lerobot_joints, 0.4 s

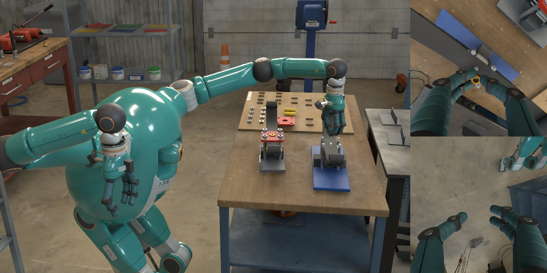R joints 115 136 -62 122 121 -108 -71, 267 -460 233, 0 0 -100, 0 100 0, 40, tips 0 -29 145, 12 28 146, -12 28 146. L joints 119 68 -79 60 -81 100 159, 626 354 153, -1 1 -100, -77 64 1, 6, tips 0 10 145, 12 -11 146, -12 -15 147. Torso joints 381. Base. Camera 916 -1311 886, -40 82 -41, 91 42 -4
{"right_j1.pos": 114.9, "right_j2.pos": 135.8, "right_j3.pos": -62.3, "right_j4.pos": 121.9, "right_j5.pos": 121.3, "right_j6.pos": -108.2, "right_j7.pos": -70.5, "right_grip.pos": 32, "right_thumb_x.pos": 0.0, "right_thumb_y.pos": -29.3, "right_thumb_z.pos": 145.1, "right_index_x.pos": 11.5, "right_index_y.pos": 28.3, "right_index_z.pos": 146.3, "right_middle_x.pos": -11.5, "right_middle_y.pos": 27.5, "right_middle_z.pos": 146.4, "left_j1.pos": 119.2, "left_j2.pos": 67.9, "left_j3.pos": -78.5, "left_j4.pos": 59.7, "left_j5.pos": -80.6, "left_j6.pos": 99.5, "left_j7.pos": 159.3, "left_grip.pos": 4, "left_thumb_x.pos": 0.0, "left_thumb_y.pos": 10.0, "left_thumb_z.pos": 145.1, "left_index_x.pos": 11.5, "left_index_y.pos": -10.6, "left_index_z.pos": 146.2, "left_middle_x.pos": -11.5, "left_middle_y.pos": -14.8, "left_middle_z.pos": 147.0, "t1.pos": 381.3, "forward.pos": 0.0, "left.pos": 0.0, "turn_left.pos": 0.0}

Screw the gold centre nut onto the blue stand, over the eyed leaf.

{"right_j1.pos": 114.8, "right_j2.pos": 135.8, "right_j3.pos": -62.5, "right_j4.pos": 121.9, "right_j5.pos": 121.2, "right_j6.pos": -108.0, "right_j7.pos": -70.6, "right_grip.pos": 32, "right_thumb_x.pos": 0.0, "right_thumb_y.pos": -29.3, "right_thumb_z.pos": 145.1, "right_index_x.pos": 11.5, "right_index_y.pos": 28.4, "right_index_z.pos": 146.2, "right_middle_x.pos": -11.5, "right_middle_y.pos": 27.3, "right_middle_z.pos": 146.5, "left_j1.pos": 117.9, "left_j2.pos": 67.6, "left_j3.pos": -78.8, "left_j4.pos": 60.7, "left_j5.pos": -80.6, "left_j6.pos": 97.2, "left_j7.pos": 161.2, "left_grip.pos": 0, "left_thumb_x.pos": 0.0, "left_thumb_y.pos": -1.3, "left_thumb_z.pos": 140.0, "left_index_x.pos": 11.5, "left_index_y.pos": 0.0, "left_index_z.pos": 141.5, "left_middle_x.pos": -11.5, "left_middle_y.pos": -4.7, "left_middle_z.pos": 143.6, "t1.pos": 382.1, "forward.pos": -0.1, "left.pos": 0.3, "turn_left.pos": 0.0}
